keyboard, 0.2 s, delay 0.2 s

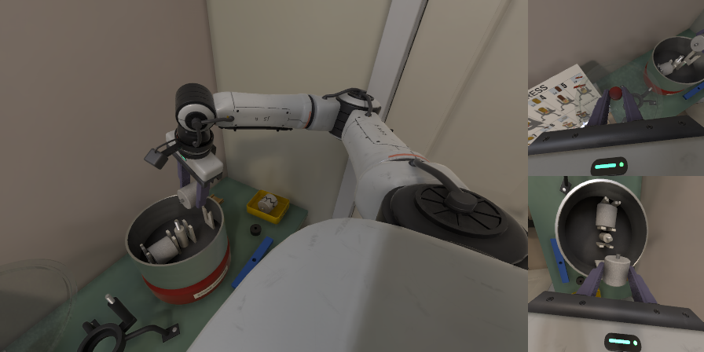R -181 365 412, -26 94 23, -70 -35 62, 55. L -366 281 82, -33 80 50, 83 0 55, 28. Base. Camera 598, 0 60 80, 100 0 0

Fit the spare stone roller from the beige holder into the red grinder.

R> d1 f8 x10 L> x28
